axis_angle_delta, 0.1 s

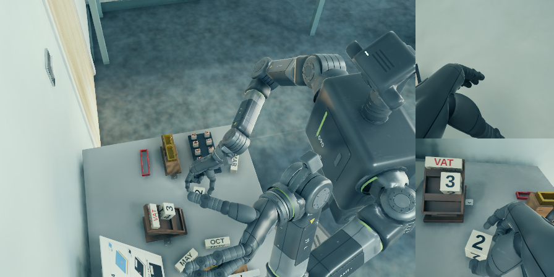R 395 -139 46, 18 47 -86, 94 -35 0, 38, tips 15 11 124, 15 83 126, 7 44 74, -10 40 66, -22 39 59. L 508 282 752, 96 -24 11, -23 -97 -8, 96, tips 15 12 123, 21 -106 124, 4 -106 125, -13 -107 122, -28 -104 102. Base. Camera 562 520 1354, -16 -54 -82, -97 23 3

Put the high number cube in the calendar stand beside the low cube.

right position: 0.1 0.3 -0.9; rotation: -0.53 -0.32 -0.79 0.1; gripper: 3.8; thumb: 0.0 0.0 0.0; index: 0.0 0.0 0.0; middle: 0.0 0.0 0.0; little: 0.0 0.0 -0.1
left position: 0.0 0.0 0.0
base: 0.0 0.0 0.0
